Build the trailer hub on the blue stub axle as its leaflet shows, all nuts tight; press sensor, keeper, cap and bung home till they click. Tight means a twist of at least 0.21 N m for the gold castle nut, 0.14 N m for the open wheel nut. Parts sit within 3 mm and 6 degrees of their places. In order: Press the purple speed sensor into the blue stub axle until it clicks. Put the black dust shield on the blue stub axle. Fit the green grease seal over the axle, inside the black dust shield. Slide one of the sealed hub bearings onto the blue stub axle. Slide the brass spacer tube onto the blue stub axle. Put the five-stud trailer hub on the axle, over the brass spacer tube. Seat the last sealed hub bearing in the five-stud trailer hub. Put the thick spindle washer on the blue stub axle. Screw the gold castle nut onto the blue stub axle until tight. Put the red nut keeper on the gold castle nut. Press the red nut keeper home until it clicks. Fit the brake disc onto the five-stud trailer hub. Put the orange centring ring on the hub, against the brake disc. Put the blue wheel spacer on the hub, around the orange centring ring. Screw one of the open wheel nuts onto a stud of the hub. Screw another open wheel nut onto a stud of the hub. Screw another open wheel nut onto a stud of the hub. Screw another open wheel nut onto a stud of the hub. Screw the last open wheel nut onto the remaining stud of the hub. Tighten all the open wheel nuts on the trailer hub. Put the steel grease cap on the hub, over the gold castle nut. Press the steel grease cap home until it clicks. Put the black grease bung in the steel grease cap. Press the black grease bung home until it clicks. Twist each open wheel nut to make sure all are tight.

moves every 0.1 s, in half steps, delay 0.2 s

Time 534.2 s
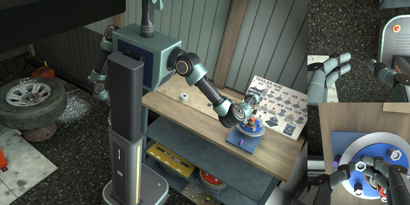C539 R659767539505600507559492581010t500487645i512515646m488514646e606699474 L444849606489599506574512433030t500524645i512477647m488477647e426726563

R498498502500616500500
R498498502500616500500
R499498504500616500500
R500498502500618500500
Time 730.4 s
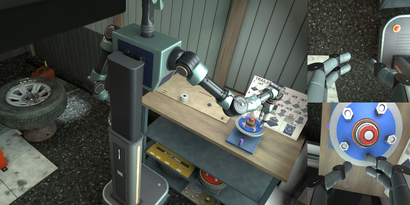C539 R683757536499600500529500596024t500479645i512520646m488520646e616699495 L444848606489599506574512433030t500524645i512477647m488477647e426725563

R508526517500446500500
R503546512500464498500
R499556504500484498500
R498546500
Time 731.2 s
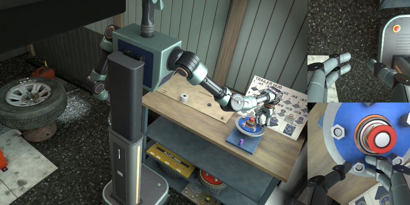C539 R687769540500600500476500597024t500479645i512520646m488520646e615703506 L444848606489599506574512433030t500524645i512477647m488477647e426725563

hold
R500498498500490500500
R503498497500482500500
R502498498500486500500
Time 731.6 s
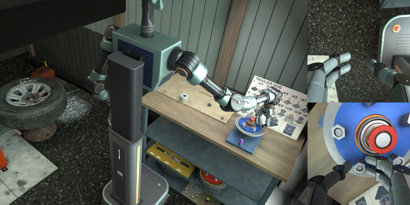C539 R687769540500600500476500597024t500479645i512520646m488520646e615703506 L444848606489599506574512433030t500524645i512477647m488477647e426725563

hold
R498496498
hold
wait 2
Rt500508500i500492500m500492500
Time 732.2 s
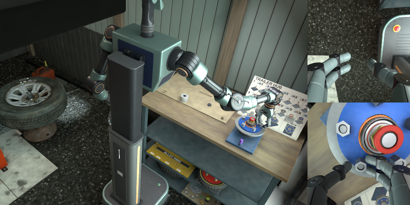C539 R687769540500600500468500595024t500479645i512520646m488520646e616703507 L444848606489599506574512433030t500524645i512477647m488477647e426725563

Rt500504499i500498499m500498499
Rt500514494i500489496m500489496
Rt500524487i500480491m500482492
Rt500530481i500474487m500476488
Rt500522487i500479490m500483492
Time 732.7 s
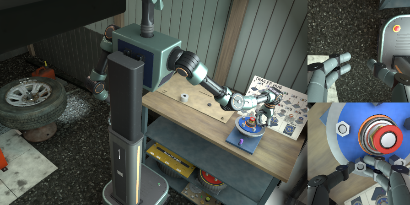C539 R687769540500600500468500595011t500487643i512516645m488513645e616703507 L444848606489599506574512433030t500524645i512477647m488477647e426725563

Rt500519490i500481492m500486494
Rt500519491i500481493
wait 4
R498496498500512500500
R498496498500524500500
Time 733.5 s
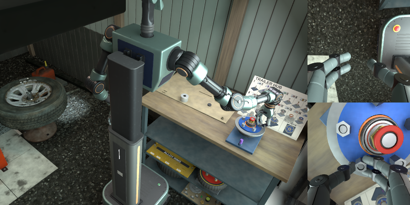C539 R687769540500600500468500595008t500488643i512515646m488512644e616703507 L444848606489599506574512433030t500524645i512477647m488477647e426725563

R498496498500532500500
R498496498500532498500
R498496498500532498500t500522487i500478489m500483492
R498496498500532500500t500523486i500476488m500481491
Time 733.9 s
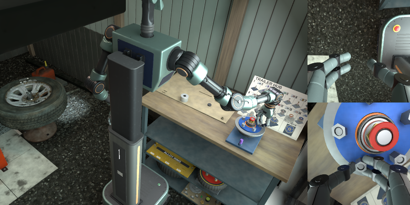C539 R687769540499600500482500598008t500488643i512515646m488512644e616703507 L444848606489599506574512433030t500524645i512477647m488477647e426725563

R494500501500532502500t500527482i500471485m500482491
R494500501498532500500
R494500501498532500500t500528482
R494500501498534500500i500470485m500487494
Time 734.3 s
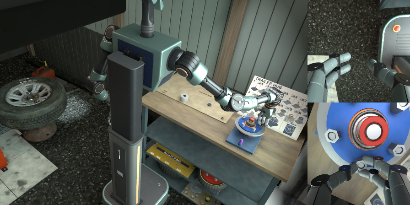C539 R687769539500600501505499600002t500491642i512515646m488505642e616702506 L444848606489599506574512433030t500524645i512477647m488477647e426725563

R495500503498534498500i500469484m500490495
R495500503498532498500
hold
R497500505500508500500
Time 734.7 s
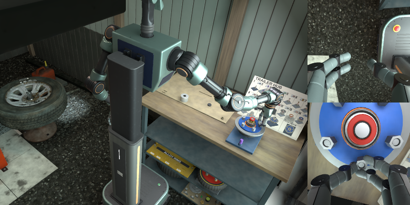C539 R687769539499600500528500596000t500491642i512516646m488501641e616703506 L444848606489599506574512433030t500524645i512477647m488477647e426725563

Rt500528481i500468483m500492495
R497500505
Rt500527482i500468483m500487493
hold
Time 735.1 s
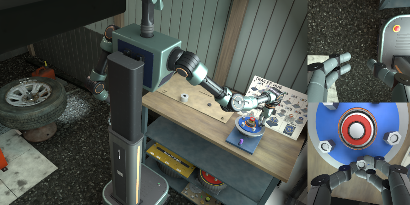C539 R687769539499600501536500593000t500492642i512516647m488499641e616703506 L444848606489599506574512433030t500524645i512477647m488477647e426726563

hold
hold
hold
hold
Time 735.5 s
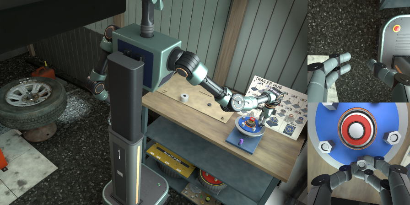C539 R687769539499600501536499593000t500492642i512516647m488496640e616703505 L444848606489599506574512433030t500524645i512477647m488477647e426725563

R497492505t500515492i500482493m500495497
R497484505t500501500i500499500m500500501
R497478505t500499500i500500499m500501500
R497470505t500499500
